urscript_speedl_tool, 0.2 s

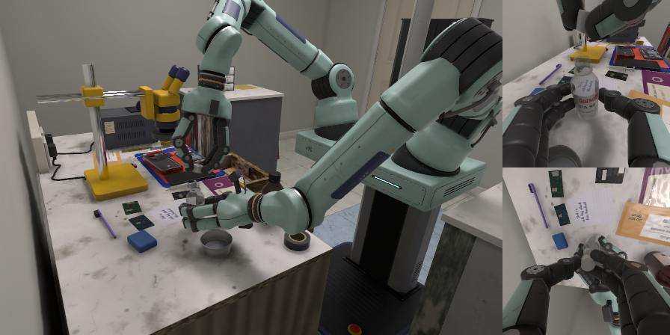R -113 292 692, -16 96 -23, 88 24 41, 12, tips 0 -19 176, 15 16 178, -15 16 178. L -113 402 679, -78 34 53, 56 0 83, 36, tips 0 29 176, 15 -29 178, -15 -29 178. Camera 459, 2 39 92, 100 -5 0

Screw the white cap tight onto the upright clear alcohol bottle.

speedl(in_tool([0.005, -0.002, 0.061, 0.00, 0.00, 0.00]), a=5) # right
rq_move(255) # right
set_thumb([0.000, 0.000, 0.000]) # right
set_index([0.000, 0.000, 0.000]) # right
set_middle([0.000, 0.000, 0.000]) # right
speedl(in_tool([0.000, 0.000, 0.000, 0.00, 0.00, 0.00]), a=5) # left
rq_move(220) # left
set_thumb([0.000, 0.000, 0.000]) # left
set_index([0.000, 0.000, 0.000]) # left
set_middle([0.000, 0.000, 0.000]) # left
